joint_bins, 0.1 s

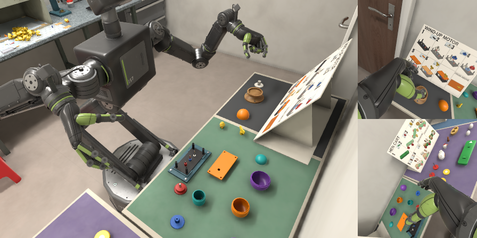R joints 80 116 -44 132 -91 69 -48, 357 -424 259, 79 45 -42, 25 -86 -44, 96, tips 15 -12 123, 21 106 124, 4 106 125, -13 107 122, -28 104 102. L joints 34 38 10 118 54 -89 71, 519 283 170, 40 -73 -56, -86 -51 5, 34, tips 15 -13 124, 16 -79 125, 6 -44 74, -10 -40 66, -21 -39 60. Torso joints 259. Camera 709 -695 683, -39 64 -67, 88 47 -6

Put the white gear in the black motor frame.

128 128 128 128 128 128 128 255 128 128 128 128 128 128 128 128 128 128 128 128 128 128 128 115 131 132 131 118 131 128 51 128 126 128 128 131 128 128 128 128 128 128 128 128 128 128 128
